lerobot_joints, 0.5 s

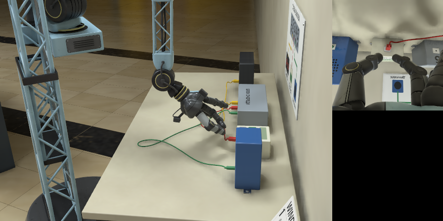R joints 54 58 -9 120 -33 -49 -79, 469 -562 876, 62 -40 -68, 55 84 1, 22, tips 0 -24 175, 30 125 157, 0 22 178, -30 125 157. Torso joints 652. Base. Camera -224 -1783 1579, 33 85 -41, 92 -39 -5
{"j1.pos": 54.0, "j2.pos": 58.3, "j3.pos": -9.0, "j4.pos": 119.5, "j5.pos": -32.9, "j6.pos": -48.9, "j7.pos": -78.9, "grip.pos": 15, "thumb_x.pos": 0.0, "thumb_y.pos": -24.1, "thumb_z.pos": 175.4, "index_x.pos": 30.3, "index_y.pos": 124.7, "index_z.pos": 156.8, "middle_x.pos": 0.0, "middle_y.pos": 21.7, "middle_z.pos": 178.0, "ring_x.pos": -30.3, "ring_y.pos": 125.0, "ring_z.pos": 156.6, "t1.pos": 652.3, "forward.pos": 0.0, "left.pos": 0.0, "turn_left.pos": 0.0}

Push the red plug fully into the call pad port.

{"j1.pos": 53.0, "j2.pos": 60.5, "j3.pos": -8.7, "j4.pos": 116.5, "j5.pos": -31.9, "j6.pos": -48.0, "j7.pos": -78.3, "grip.pos": 15, "thumb_x.pos": 0.0, "thumb_y.pos": -24.5, "thumb_z.pos": 175.5, "index_x.pos": 30.3, "index_y.pos": 124.6, "index_z.pos": 157.0, "middle_x.pos": 0.0, "middle_y.pos": 22.2, "middle_z.pos": 177.5, "ring_x.pos": -30.3, "ring_y.pos": 124.8, "ring_z.pos": 157.3, "t1.pos": 652.6, "forward.pos": 0.0, "left.pos": 0.0, "turn_left.pos": 0.0}
